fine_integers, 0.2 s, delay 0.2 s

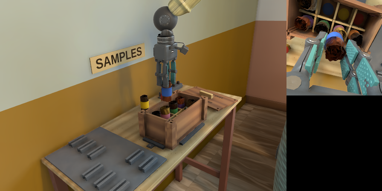R 638 -114 206, 1 0 -100, -4 100 0, 37. Camera 125 539 507, 65 -65 -40, -73 -68 -6
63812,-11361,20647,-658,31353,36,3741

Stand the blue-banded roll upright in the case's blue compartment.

58242,-15364,19781,-663,31427,-24,3438
